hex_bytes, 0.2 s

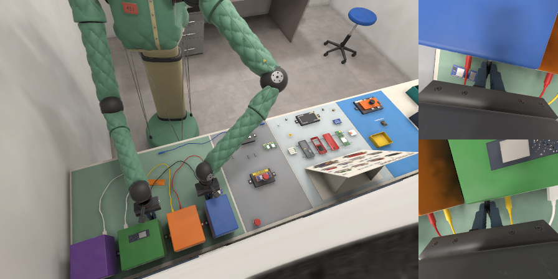R -224 1072 165, 11 93 -34, -95 0 -31, 10. L 48 1073 256, 12 93 -35, -95 0 -31, 10. Base. Camera 1949, 4 87 49, 100 -5 0

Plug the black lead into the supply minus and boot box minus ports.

82D80481B800800800FFF82C800817800800800FFF7FA7FE7FF
